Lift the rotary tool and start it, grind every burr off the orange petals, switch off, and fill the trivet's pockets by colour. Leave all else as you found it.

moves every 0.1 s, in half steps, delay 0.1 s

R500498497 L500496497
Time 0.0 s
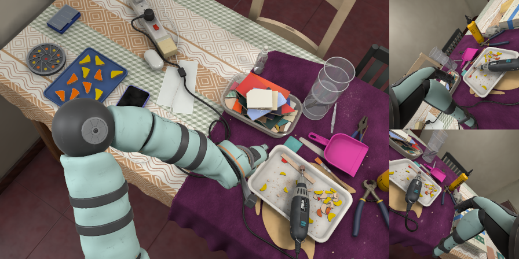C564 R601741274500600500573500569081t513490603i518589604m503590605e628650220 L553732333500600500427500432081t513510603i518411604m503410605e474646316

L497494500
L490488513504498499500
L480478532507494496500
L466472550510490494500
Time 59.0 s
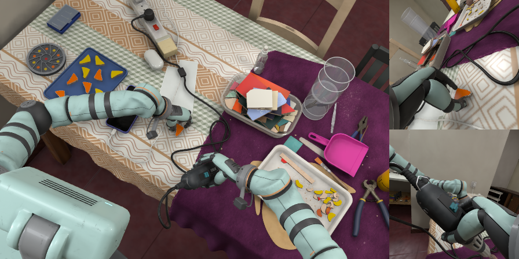C564 R525750336435575492461476589028t510514605i517556607m502553606e579694256 L514787387500600500404500473016t513481605i513440605m506464562e418752373

hold
hold
hold
hold
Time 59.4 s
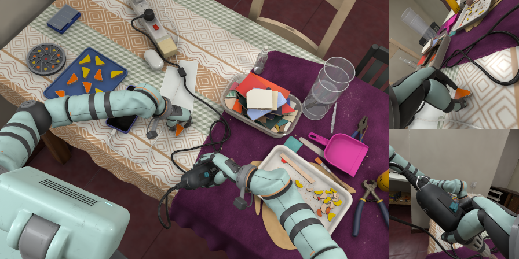C564 R525750336435575492461476589028t510514605i517556607m502553606e579694256 L514787387500600500404500473016t513481605i513440605m506464562e418752373

hold
hold
hold
hold
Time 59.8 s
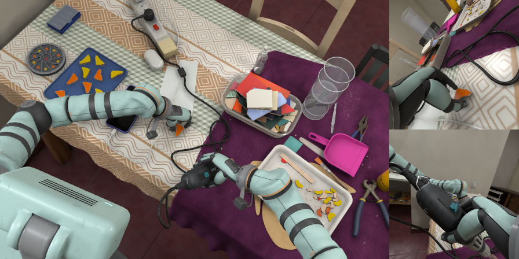C564 R525750336435575492461476589028t510514605i517556607m502553606e579694256 L514787387500600500404500473016t513481605i513440605m506464562e418752373

hold
hold
hold
hold
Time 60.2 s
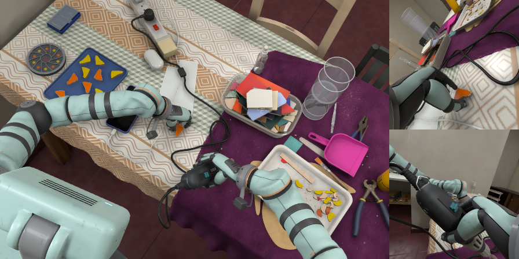C564 R525750336435575492461476589028t510514605i517556607m502553606e579694256 L514787387500600500404500473016t513481605i513440605m506464562e418752373

hold
hold
hold
hold
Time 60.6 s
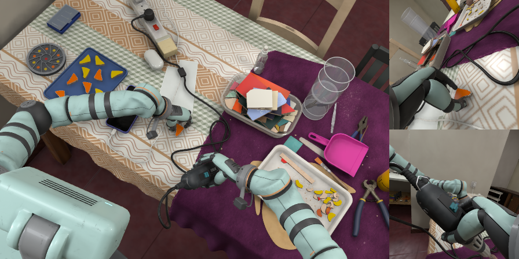C564 R525750336435575492461476589028t510514605i517556607m502553606e579694256 L514787387500600500404500473016t513481605i513440605m506464562e418752373

hold
hold
hold
hold
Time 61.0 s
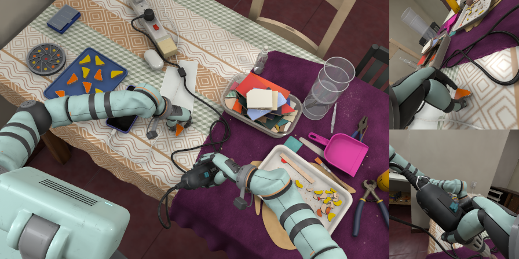C564 R525750336435575492461476589028t510514605i517556607m502553606e579694256 L514787387500600500404500473016t513481605i513440605m506464562e418752373

L499488498
L499478498
L499472498
L499474498
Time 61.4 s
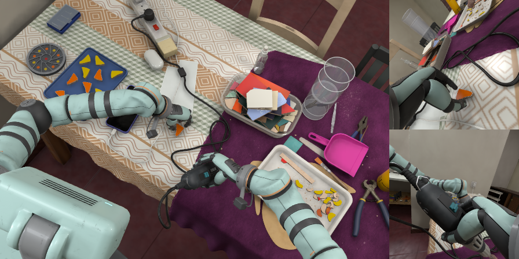C564 R525750336435575492461476589028t510514605i517556607m502553606e579694256 L514785387500600500404500473016t513481605i513440605m506464562e418751373

L497484500
hold
hold
hold
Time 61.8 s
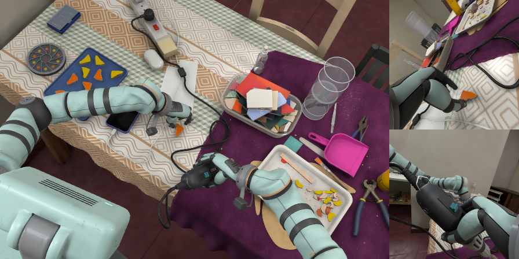C564 R525750336435575492461476589028t510514605i517556607m502553606e579694256 L514782387500600500404500473016t513481605i513440605m506464562e419749374

L500496497500492500500
L503494500500480500500
L505492503502466499500
L508492504502456499500
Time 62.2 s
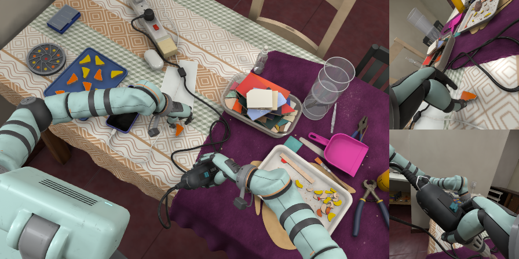C564 R525750336435575492461476589028t510514605i517556607m502553606e579694256 L514782387500600500406500466016t513481605i513440605m506464562e419750374

L510492502500448500500
L510492505500444500500
L510492505500444500500
L510492502501444502500
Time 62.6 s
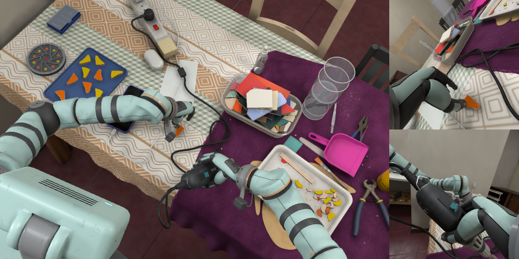C564 R525750336435575492461476589028t510514605i517556607m502553606e579694256 L517781389500600499428500430016t513481605i513440605m506464562e427752371

L510490502501444502500
L510490505502444499500
L510492505502446499500
L508492504501450502500
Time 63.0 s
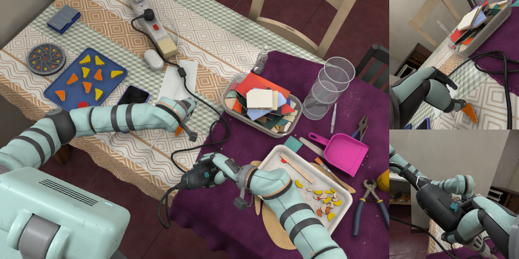C564 R525750336435575492461476589028t510514605i517556607m502553606e579694256 L519780390500600500464500407016t513481605i513440605m506464562e439755366

L506494500501462502500
L503494500500476500500
L500496500500488500500
L497496500
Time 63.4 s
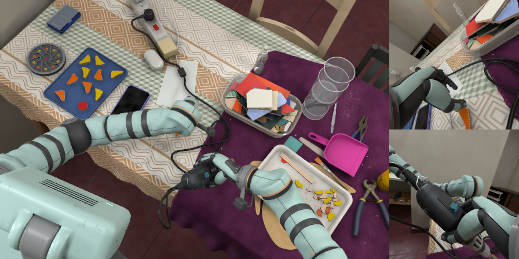C564 R526750336435575492461476589028t510514605i517556607m502553606e579694256 L521779391500600499488499401016t513481605i513440605m506464562e446756362

hold
L497496497
hold
Li500499500
